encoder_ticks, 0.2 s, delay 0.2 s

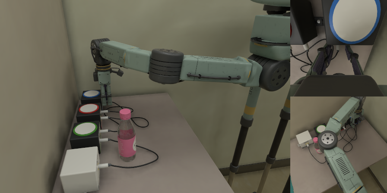R joints -3 98 93 72 82 90 117, 748 -338 52, 0 0 -100, -10 -100 0, 40. Torso joints 589. Base. Camera 792 509 464, -24 -87 -43, -96 27 -1
2014,3162,3105,2864,2976,3070,3379,40,589,0,0,2048

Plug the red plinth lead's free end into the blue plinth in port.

1994,3195,3079,2915,2951,3095,3344,40,589,0,0,2048
